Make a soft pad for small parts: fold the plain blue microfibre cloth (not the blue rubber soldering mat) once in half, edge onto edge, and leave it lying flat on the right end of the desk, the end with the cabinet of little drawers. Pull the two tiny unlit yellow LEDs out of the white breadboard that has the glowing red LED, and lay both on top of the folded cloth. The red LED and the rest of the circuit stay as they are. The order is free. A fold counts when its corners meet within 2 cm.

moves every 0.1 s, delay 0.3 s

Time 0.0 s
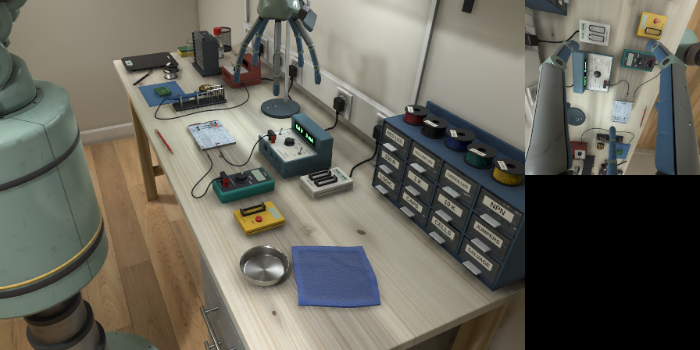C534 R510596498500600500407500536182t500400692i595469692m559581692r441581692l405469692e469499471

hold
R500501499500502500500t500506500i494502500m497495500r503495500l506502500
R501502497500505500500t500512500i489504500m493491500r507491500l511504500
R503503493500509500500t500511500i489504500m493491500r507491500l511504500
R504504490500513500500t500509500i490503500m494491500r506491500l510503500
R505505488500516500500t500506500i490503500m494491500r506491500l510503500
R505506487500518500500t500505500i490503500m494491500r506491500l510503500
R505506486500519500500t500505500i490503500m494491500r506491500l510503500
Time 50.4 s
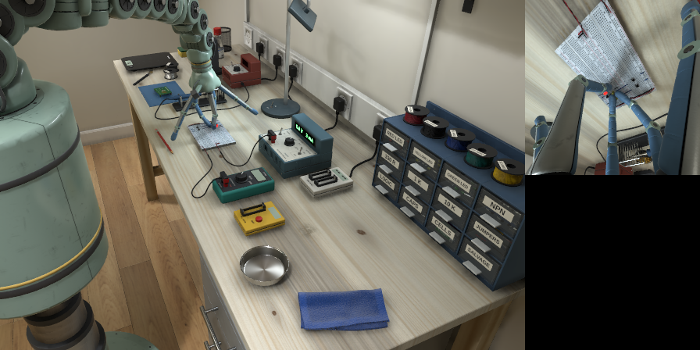C534 R461661560508599511459493591011t500488692i638455665m507509691r493509692l363456667e440556509

hold
Rt500506500m497496500r503495500l498499498
R500500501
Rt500506500m497496500r504495500
Rt500501499m499499499r501498499
Rt500506497i498501503m497496498r503496497l502500501
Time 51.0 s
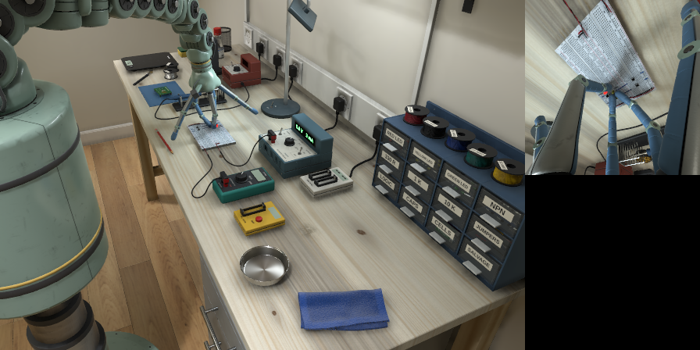C534 R461661560508599511459493591006t500491692i638455665m506508692r494508692l363455667e440556509

Rt500509496i493502506m496494497r504494496l506502506
Rt500508497i491503508l510503508
Ri491503507l508503506
Ri491503507l507502506
Ri491503507l509503507
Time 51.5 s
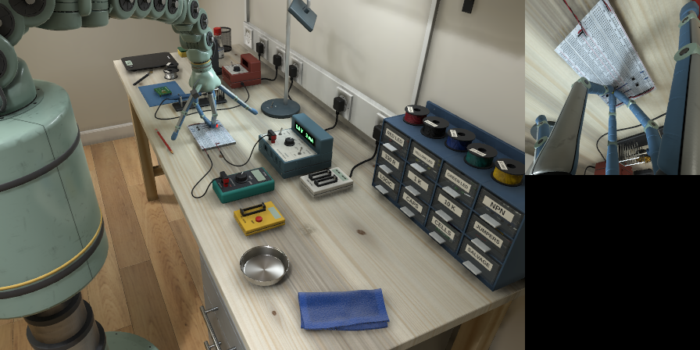C534 R461661560508599511459493591002t500494691i634457669m505506692r496506691l367457671e440556509

Ri491503507l509503507
Ri490503506m496494497l505502503
Ri492503505l502501501
Ri493502504l501500500
Ri494502503l505502503
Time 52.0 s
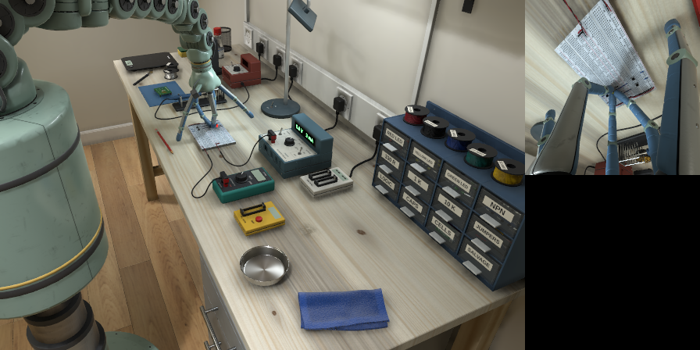C534 R461661560508599511459493591002t500494691i620461680m505506692r496506691l381461681e440556509

R500498500
R500496500l505502503
R500494500
R500493500r504495498l503501501
R500493500
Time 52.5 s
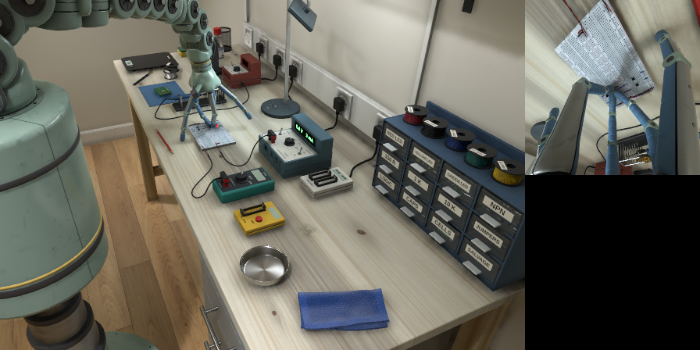C534 R461661560508599511459493591001t500494691i609465686m505506691r496506691l386463684e440555509

R499494500l503501501
R499496500t500506497r503496498
R500498500t500505498i503499499m497496498r503497498l498499499
Ri506498497l495498497
Ri506498497l493498496
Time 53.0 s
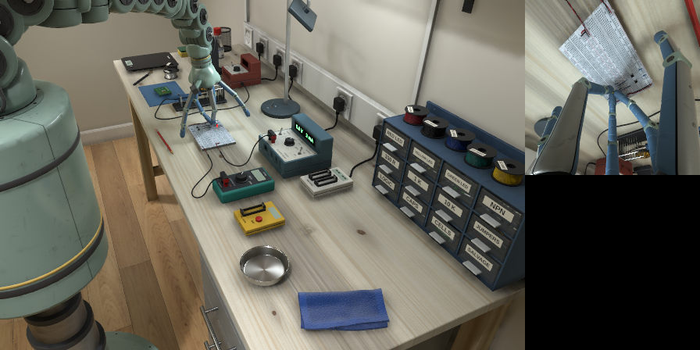C534 R460657560508599511459493591001t500494691i609465686m505506691r496506692l390464686e440552509

Ri505498497
hold
R500498500i503499498l498499499
R500490500
R502480497
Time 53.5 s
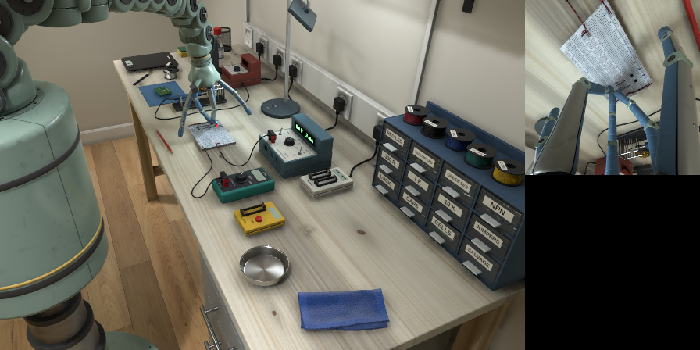C534 R461657560508599511459493591002t500494691i616462682m505506692r496506691l384462682e440552509

R506471488498499500500
R511468477497498500500
R517471466496498500500m497495498
R521477458495498501500t500507497i498501501m496494497r504496498l501500501
R522485455494498501500i496501502r504495498l504501502
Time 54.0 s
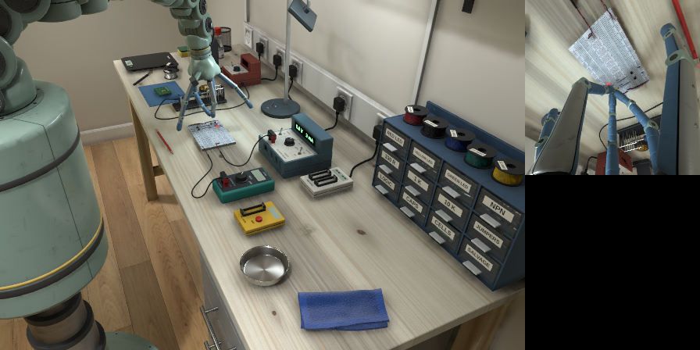C534 R462647557509599510458494590002t500494691i618462681m505506692r496506691l382462681e441538506

R523491454494498501500i494502503r504496498l506502503
R523496453494498501500i495502503r504496498l506502503
R523498452494498501500i496501503r504496498l504501502
R523500452494498500500i497501502r504496498
R524500453494499500500
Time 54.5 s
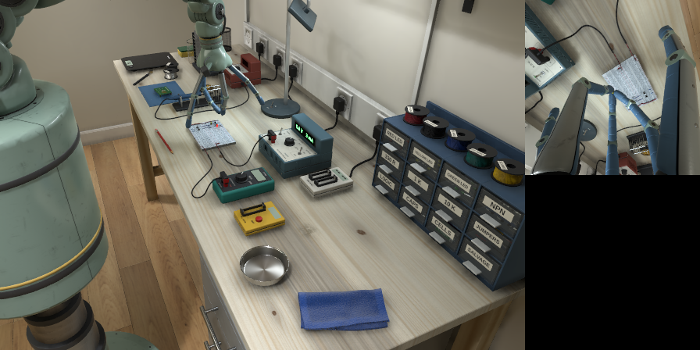C534 R473638533508600503454501589001t500494691i613463683m505506691r496506692l387463684e448524497

R524500453494499500500
R523500452494499500500
R523500453494500500500
R523500453494500500500
R523501453494500500500
